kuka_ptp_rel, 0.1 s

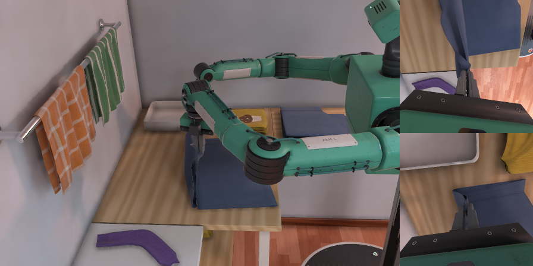R joints 69 47 -64 81 70 -88 115, 709 -364 905, 18 2 -98, -98 -9 -18, 6. L joints 96 22 -88 83 95 -95 -44, 652 72 1027, 1 -1 -100, -97 25 -1, 3. Torso joints 599. Base. Camera 493 1264 1807, 11 -85 -51, -99 -10 -6

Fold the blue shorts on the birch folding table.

R: PTP_REL {A1 -0.80, A2 0.84, A3 0.00, A4 1.52, A5 -0.62, A6 1.02, A7 0.88}
R: GRIP(7.4)
L: PTP_REL {A1 -0.13, A2 0.53, A3 -0.87, A4 1.65, A5 0.04, A6 1.05, A7 -0.14}
L: GRIP(0.3)
SET_torso({t1 1.2})
